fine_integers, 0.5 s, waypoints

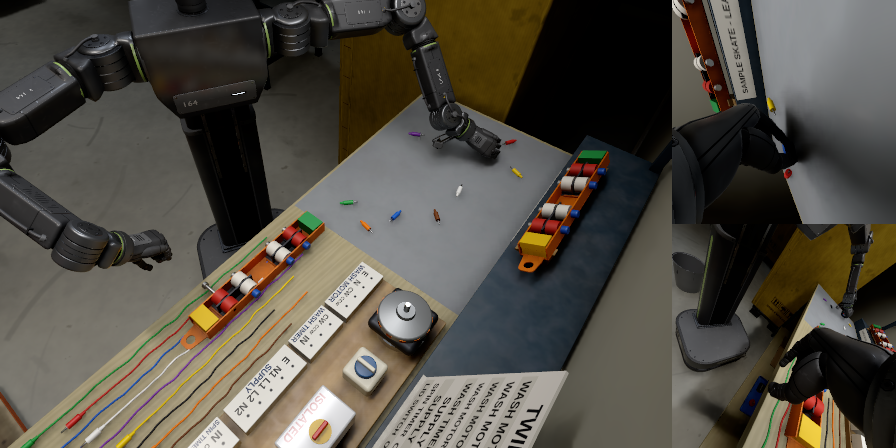R 447 -218 971, 0 0 -100, -51 86 0, 15, tips 12 20 104, 13 59 106, 6 37 62, -8 34 55, -18 33 50. L 318 729 870, -21 74 -64, -96 -27 0, 4, tips 12 -28 104, 13 -53 105, 6 -37 60, -8 -34 54, -18 -33 48. Base. Camera 1046 -38 1748, -57 22 -79, 35 94 1
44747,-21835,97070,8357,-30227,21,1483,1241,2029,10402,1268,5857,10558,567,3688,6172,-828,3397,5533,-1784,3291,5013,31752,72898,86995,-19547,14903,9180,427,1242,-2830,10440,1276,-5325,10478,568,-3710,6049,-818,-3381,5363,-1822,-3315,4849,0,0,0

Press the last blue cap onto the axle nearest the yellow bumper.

44747,-21834,97071,8360,-30228,0,1475,1256,1932,10465,1256,5813,10479,565,3689,6182,-833,3405,5512,-1764,3293,5016,31914,72342,88431,-19582,15270,8964,0,1346,-3382,10309,1388,-4931,10394,570,-3713,5667,-813,-3473,5036,-1708,-3314,4605,-1,-1,-1
